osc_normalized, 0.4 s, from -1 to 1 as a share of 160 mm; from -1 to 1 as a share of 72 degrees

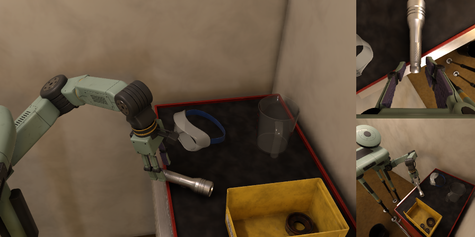R 222 -511 55, -2 -23 -97, -86 51 -10, 46. Camera -515 -462 833, 77 -10 -63, -14 -99 -1

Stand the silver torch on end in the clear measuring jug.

[0.004, -0.015, -0.117, 0.001, 0.000, -0.007, 0.23]
